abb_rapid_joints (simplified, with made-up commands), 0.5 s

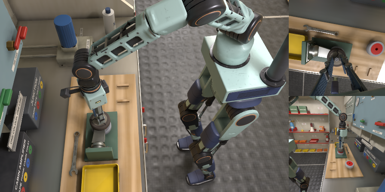R joints -40 45 -36 94 32 52 153, 543 129 115, -1 0 -100, 31 -95 0, 27. Torso joints 437. Base. Camera 480 681 1010, -10 -56 -82, -98 18 0
MoveAbsJ [-39.5,44.8,-36.4,94.1,31.9,52.5,152.7], v10, fine, tool0;
g_MoveTo 26.9;
Set_torso [437.3];
Set_base [0.0,0.0,0.0];

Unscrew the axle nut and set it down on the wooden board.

MoveAbsJ [-41.0,45.6,-38.7,94.2,34.1,53.1,162.5], v20, fine, tool0;
g_MoveTo 0.0;
